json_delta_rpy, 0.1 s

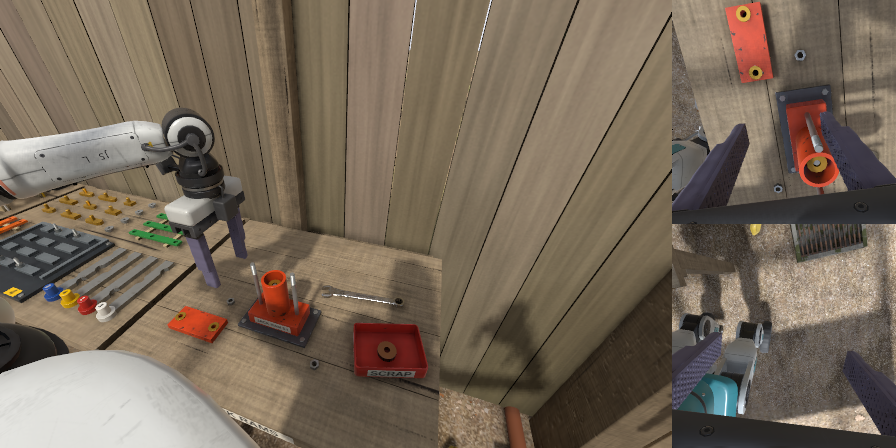R 299 -270 361, 0 0 -100, 0 -100 0, 128. L 308 476 179, 0 0 -100, 94 35 0, 76. Base. Camera 138 56 547, 64 53 -56, 64 -77 0

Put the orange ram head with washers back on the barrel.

{"left": {"position": {"x": -12.8, "y": 12.8, "z": -19.9}, "rotation": {"roll": 0.0, "pitch": -0.1, "yaw": 0.5}}}
